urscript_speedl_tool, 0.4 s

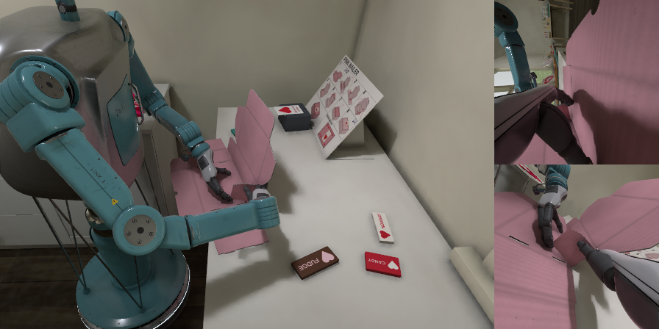R 48 690 640, 0 97 23, 11 -23 97, 30, tips 59 103 73, 13 143 95, 1 154 101. L -50 688 760, 71 70 1, -7 5 100, 96, tips 8 20 118, 16 -108 121, 7 -112 121. Base. Camera 1446, 1 61 79, 100 -2 0

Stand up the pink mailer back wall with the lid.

speedl(in_tool([0.011, -0.003, 0.010, 0.00, 0.00, 0.00]), a=5) # right
rq_move(171) # right
set_thumb([-0.007, 0.000, 0.004]) # right
set_index([0.015, -0.001, -0.004]) # right
set_middle([-0.006, 0.003, -0.005]) # right
speedl(in_tool([-0.004, 0.000, -0.003, 0.00, 0.00, 0.00]), a=5) # left
rq_move(0) # left
set_thumb([0.000, 0.000, 0.000]) # left
set_index([0.000, 0.000, 0.000]) # left
set_middle([0.000, 0.000, 0.000]) # left
set_base([0.000, 0.000, 0.000])
